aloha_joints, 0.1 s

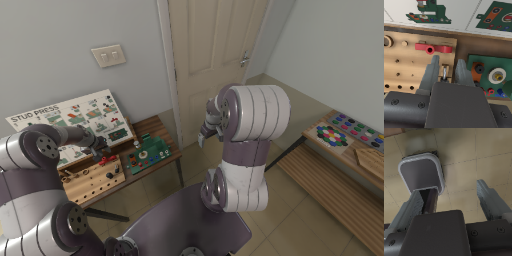R joints 29 -16 31 120 0 44 -29, 276 -309 195, 0 0 -100, 0 -100 0, 94. L joints 1 30 21 85 3 31 -7, 551 189 121, 24 -3 -97, -6 -100 1, 30. Torso joints 651. Base. Camera 8 -40 742, 54 -33 -77, -52 -86 0
[0.014, 0.516, 0.358, 1.488, 0.057, 0.541, -0.120, 0.32, 0.509, -0.273, 0.546, 2.103, 0.002, 0.766, -0.510, 1.00, 0.651, 0.000, 0.000, 0.000]

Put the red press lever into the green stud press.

[0.070, 0.603, 0.370, 1.433, 0.052, 0.505, -0.122, 0.32, 0.509, -0.274, 0.546, 2.103, 0.001, 0.766, -0.510, 1.00, 0.651, 0.000, 0.000, 0.000]
